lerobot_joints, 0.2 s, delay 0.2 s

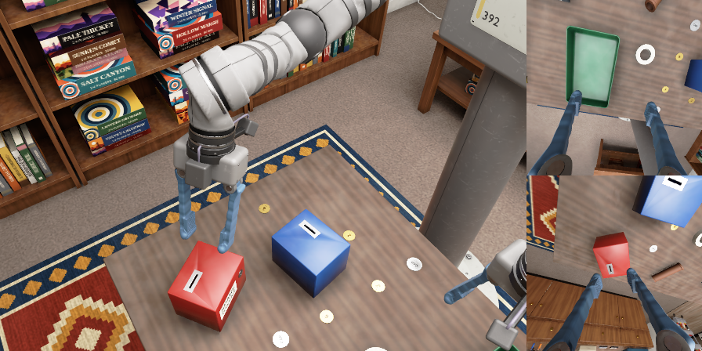R joints 67 4 -41 62 81 -118 -137, 716 -32 174, 27 17 -95, -55 83 -1, 50. L joints 89 64 -90 115 -125 108 -164, 464 322 159, 0 0 -100, 0 -100 0, 124. Camera 846 367 790, -33 -56 -76, -84 54 -3
{"right_j1.pos": 66.7, "right_j2.pos": 3.8, "right_j3.pos": -40.7, "right_j4.pos": 62.2, "right_j5.pos": 81.4, "right_j6.pos": -118.2, "right_j7.pos": -137.2, "right_grip.pos": 40, "left_j1.pos": 89.2, "left_j2.pos": 64.3, "left_j3.pos": -90.3, "left_j4.pos": 114.5, "left_j5.pos": -125.4, "left_j6.pos": 108.3, "left_j7.pos": -164.4, "left_grip.pos": 100}

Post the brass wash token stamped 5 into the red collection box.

{"right_j1.pos": 64.3, "right_j2.pos": 8.3, "right_j3.pos": -40.4, "right_j4.pos": 75.4, "right_j5.pos": 91.7, "right_j6.pos": -129.8, "right_j7.pos": -125.1, "right_grip.pos": 50, "left_j1.pos": 89.2, "left_j2.pos": 64.3, "left_j3.pos": -90.3, "left_j4.pos": 114.5, "left_j5.pos": -125.5, "left_j6.pos": 108.4, "left_j7.pos": -164.4, "left_grip.pos": 100}
